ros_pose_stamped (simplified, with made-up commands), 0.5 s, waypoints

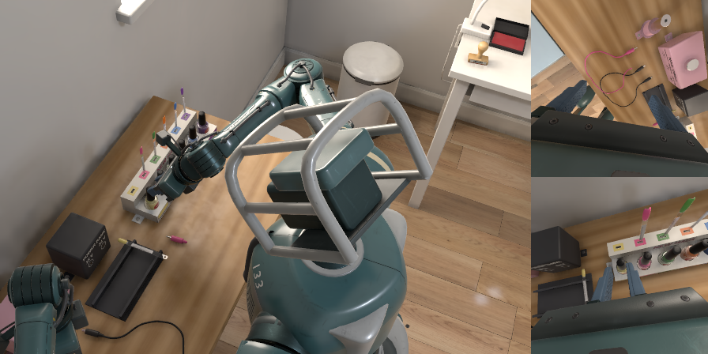R 463 -217 114, 63 -4 -78, -5 -100 1, 24. L 389 227 244, -1 0 -100, 71 -70 0, 110. Base. Camera -20 518 1234, 19 -60 -78, -94 -35 5
right_pose: {position: {x: 0.4634, y: -0.2170, z: 0.1143}, orientation: {x: 0.942, y: -0.023, z: 0.334, w: 0.011}}
right_gripper: {position: 0.0244}
left_pose: {position: {x: 0.3886, y: 0.2274, z: 0.2442}, orientation: {x: 0.922, y: 0.387, z: -0.004, w: 0.001}}
left_gripper: {position: 0.1100}
base: {forward: 0.0000, left: 0.0000, turn_left: 0.000}

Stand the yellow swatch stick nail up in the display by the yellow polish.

right_pose: {position: {x: 0.4555, y: -0.1415, z: 0.1002}, orientation: {x: 1.000, y: -0.023, z: 0.004, w: 0.003}}
right_gripper: {position: 0.0178}
left_pose: {position: {x: 0.3885, y: 0.2275, z: 0.2442}, orientation: {x: 0.922, y: 0.387, z: -0.004, w: 0.001}}
base: {forward: -0.0001, left: 0.0000, turn_left: 0.000}
